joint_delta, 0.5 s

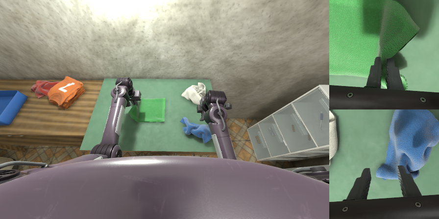R joints -5 4 -7 111 14 -97 -96, 444 -211 152, 14 0 -99, -99 0 -14, 44. L joints 19 -3 2 72 -6 -87 5, 565 194 87, 6 -6 -100, 1 100 -6, 8. Torso joints 846. Base. Head 0 60. Camera 122 0 780, 50 0 -87, 0 -100 0

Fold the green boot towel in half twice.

L500498403522537486556496 B500500500 E500500
